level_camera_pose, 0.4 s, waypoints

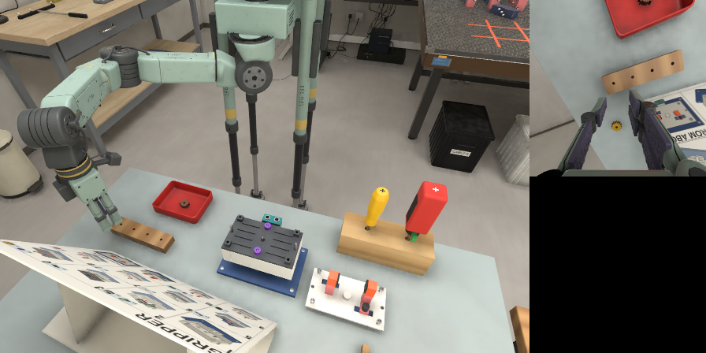R -374 548 442, 1 100 1, 75 0 -66, 36. Base. Camera 631, -1 70 72, 100 2 0
R407637360501600501575500434036 B500500500

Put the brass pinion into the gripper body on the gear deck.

R390642344500600500575500434036
